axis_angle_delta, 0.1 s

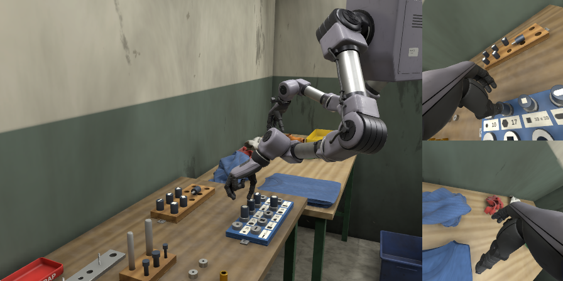R 621 -91 206, -13 -1 -99, 97 -19 -12, 96, tips 15 -12 123, 26 105 124, 5 106 125, -16 106 122, -40 102 103. L 226 427 105, -3 3 -100, -68 -73 -1, 36, tips 15 -21 124, 23 -73 125, 5 -72 126, -12 -42 58, -27 -39 53. Base. Camera -702 1149 585, 82 -53 -24, -54 -84 0

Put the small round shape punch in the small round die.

right position: 0.1 -0.1 0.1; rotation: -0.67 -0.74 0.00 0.1
left position: 6.1 -0.2 0.7; rotation: 0.73 0.63 -0.28 8.9; gripper: 4.7; thumb: 0.0 0.5 0.0; index: 0.0 -0.4 0.0; middle: 0.0 -0.6 0.0; ring: 0.0 0.1 0.6; little: 0.0 0.1 0.5
base: 0.0 0.0 0.0
